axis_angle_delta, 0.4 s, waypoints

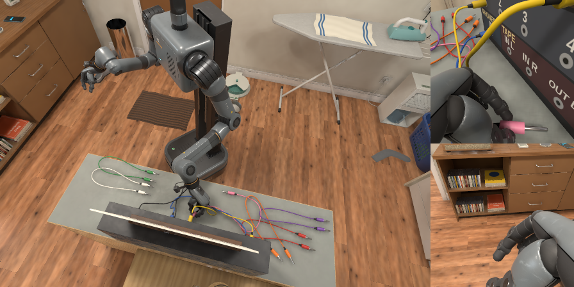R 483 -254 169, 46 30 -83, 32 -93 -16, 11, tips 17 27 124, 25 65 125, 6 44 75, -13 40 67. L 335 568 34, 47 20 -86, 57 -81 13, 1, tips 16 -34 123, 25 -59 125, 6 -45 65, -13 -42 58. Base. Camera 456 823 1076, -33 -41 -85, -83 56 5

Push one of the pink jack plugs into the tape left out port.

right position: 0.0 0.0 0.0; gripper: 1.1; thumb: 0.0 0.0 0.0; index: 0.0 0.0 0.0; middle: 0.0 0.0 -0.1; ring: 0.0 0.0 0.0
left position: 0.4 -0.4 0.7; rotation: 0.00 -0.01 1.00 17.2; gripper: 0.0; thumb: 0.2 -0.8 -0.2; index: -0.1 0.8 -0.3; middle: 0.0 0.0 -0.1; ring: 0.0 0.0 0.0
base: 0.0 0.0 0.0
